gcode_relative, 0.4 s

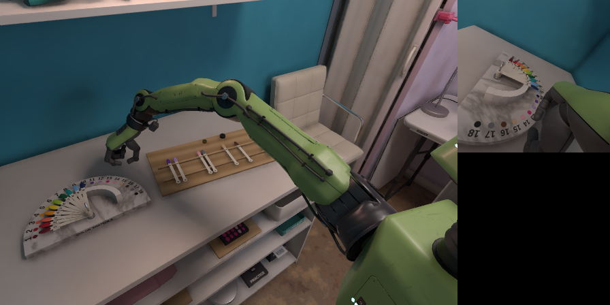R 519 -618 75, 1 8 -100, 100 6 2, 6, tips 17 32 106, 18 62 108, 7 43 74, -10 40 66. Base. Camera 412 73 659, -26 -73 -64, -95 30 4

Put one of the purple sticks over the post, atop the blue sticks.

G91 G1 X0.0 Y0.0 Z0.0 A0.0 B0.0 C0.0 S5.6
M100 (base) -102.1 -0.1 0.1
